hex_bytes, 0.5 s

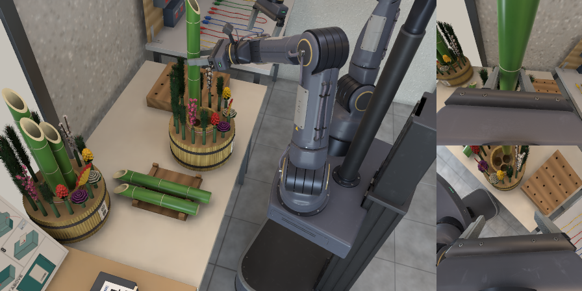R 171 720 1172, -26 95 -17, -55 0 84, 110. L -52 724 1030, -90 34 28, 29 0 96, 41. Base. Camera 1142, 2 74 67, 100 -3 0

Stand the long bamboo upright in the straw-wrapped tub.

8008008008008008000007977F182A7FD8117FBB94800800800
